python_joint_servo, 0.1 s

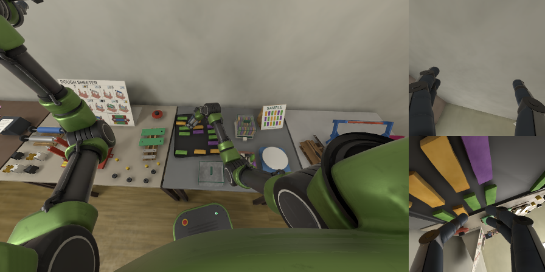R joints -5 21 84 16 -62 -138, 673 -54 65, 7 67 -74, -92 33 21, 31, tips 0 -25 146, 12 23 147, -12 23 147. L joints 11 63 114 -4 -110 -7, 715 346 727, 94 17 28, 26 16 -95, 126, tips 0 75 145, 12 -74 147, -12 -74 147. Torso joints 589. Base. Head -14 57. Camera 104 -16 781, 53 -13 -84, -24 -97 0
right.servo_j([-0.080, 0.368, 1.466, 0.280, -1.091, -2.412])
right.gripper.move(0.031)
right.move_thumb(0.000, -0.025, 0.146)
right.move_index(0.012, 0.023, 0.147)
right.move_middle(-0.012, 0.023, 0.147)
left.servo_j([0.188, 1.097, 1.991, -0.065, -1.920, -0.115])
left.gripper.move(0.126)
left.move_thumb(0.000, 0.075, 0.145)
left.move_index(0.012, -0.074, 0.147)
left.move_middle(-0.012, -0.074, 0.147)
torso.move(0.589)
base.move(0.000, 0.000, 0.000)
head.move(-0.242, 0.994)

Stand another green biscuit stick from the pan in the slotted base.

right.servo_j([-0.061, 0.373, 1.384, 0.392, -0.989, -2.448])
right.move_thumb(0.000, -0.024, 0.146)
right.move_index(0.012, 0.024, 0.147)
head.move(-0.240, 0.994)
